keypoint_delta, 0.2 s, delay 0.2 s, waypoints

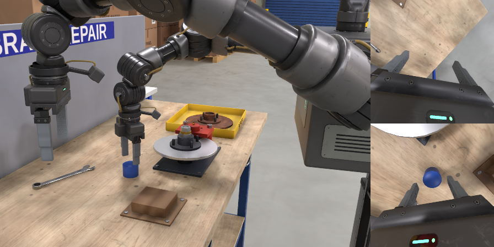R -162 479 1123, 0 100 0, 54 0 -84, 72. L -247 273 699, 0 100 0, 7 0 -100, 110. Base. Camera 544, 1 31 95, 100 -3 0

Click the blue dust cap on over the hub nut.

R500539500499500501500500501 L500500499499501502499500502 B500500500
